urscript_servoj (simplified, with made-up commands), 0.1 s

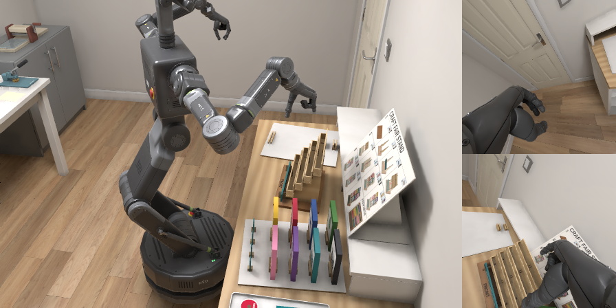R joints -18 85 47 118 83 -84 24, 368 -432 366, 0 -1 -100, 100 0 0, 66, tips 15 -9 124, 16 100 125, 6 44 74, -10 40 66, -21 39 60. L joints 134 95 -108 118 85 -80 24, 369 430 361, 0 0 -100, -100 0 0, 16, tips 15 -31 124, 24 -62 126, 6 -63 125, -10 -40 66, -21 -39 60. Torso joints 375. Base. Camera -343 -1623 1128, 28 77 -57, 94 -35 -1
right: servoj([-0.3206, 1.4764, 0.8275, 2.0612, 1.4480, -1.4704, 0.4213])
right: rq_move(81)
right: set_thumb([0.015, -0.009, 0.124])
right: set_index([0.016, 0.100, 0.125])
right: set_middle([0.006, 0.044, 0.074])
right: set_ring([-0.010, 0.040, 0.066])
right: set_little([-0.021, 0.039, 0.060])
left: servoj([2.3384, 1.6502, -1.8782, 2.0665, 1.4755, -1.4038, 0.4239])
left: rq_move(212)
left: set_thumb([0.015, -0.031, 0.124])
left: set_index([0.024, -0.062, 0.126])
left: set_middle([0.006, -0.063, 0.125])
left: set_ring([-0.010, -0.040, 0.066])
left: set_little([-0.021, -0.039, 0.060])
set_torso([0.375])
set_base([0.000, 0.000, 0.0000])

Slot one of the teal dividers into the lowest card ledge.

right: servoj([-0.2844, 1.3543, 0.9088, 2.1167, 1.3897, -1.6296, 0.3965])
right: rq_move(131)
right: set_thumb([0.015, 0.006, 0.124])
right: set_index([0.016, 0.086, 0.125])
right: set_middle([0.006, 0.044, 0.075])
right: set_little([-0.021, 0.039, 0.059])
left: servoj([2.3387, 1.6503, -1.8778, 2.0673, 1.4754, -1.4045, 0.4245])
left: rq_move(213)
left: set_ring([-0.010, -0.040, 0.065])
set_base([0.000, 0.000, 0.0001])
